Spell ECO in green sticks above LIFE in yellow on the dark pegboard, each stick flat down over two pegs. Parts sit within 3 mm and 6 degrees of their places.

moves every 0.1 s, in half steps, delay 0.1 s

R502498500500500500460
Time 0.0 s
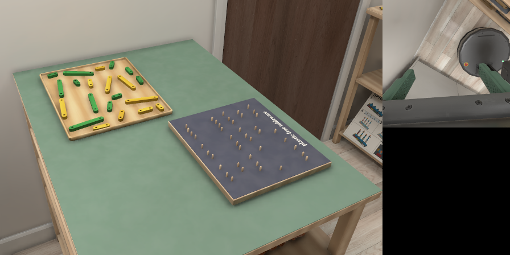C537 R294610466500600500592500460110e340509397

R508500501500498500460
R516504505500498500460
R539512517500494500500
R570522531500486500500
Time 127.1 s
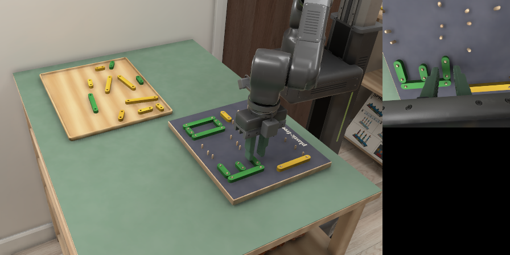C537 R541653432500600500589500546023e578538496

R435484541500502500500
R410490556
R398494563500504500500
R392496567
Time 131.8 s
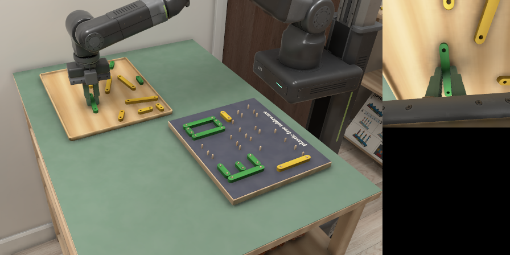C537 R432661497500600500593500536012e514568523

R512452495500496500500
R523458488500490500500
R550464471500474500500
R579472455500460500500
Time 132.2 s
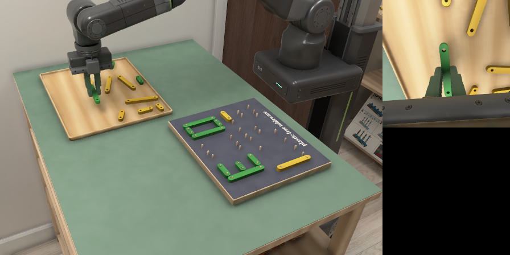C537 R435651494500600500591500542012e518563523

R596482441502452500500
R604492437500448500500
R606498437500446500500
R608498437500446500500
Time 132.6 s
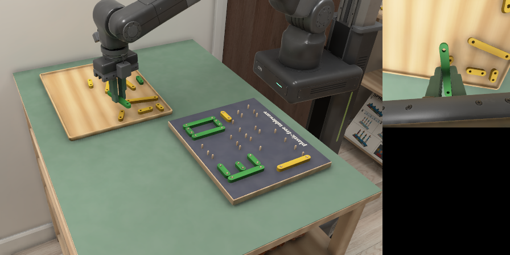C537 R457649481499600500569500572012e530550518

R608498437500446498500
R606500437500444498500
R606500437500444500500
R606498437500446500500
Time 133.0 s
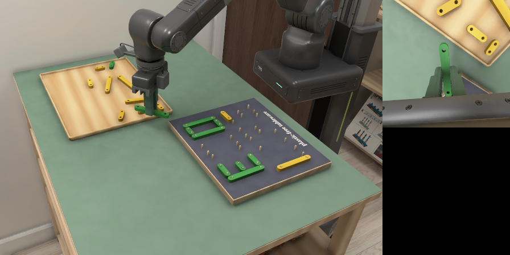C537 R480649467500600500533500594012e544542512

R606498437500446498500
R606498437500446498500
R606500437500446500500
R604500439498446500500
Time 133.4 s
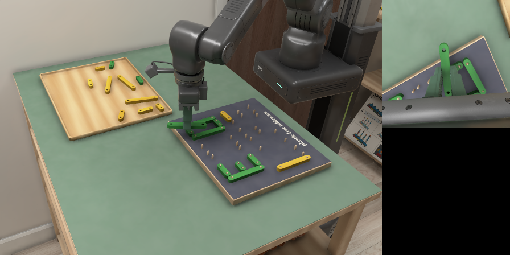C537 R504649452500600501491499600012e557538506

R596504443498450498500
R585508450500458498500
R558514468500472500500
R531516484500484500500
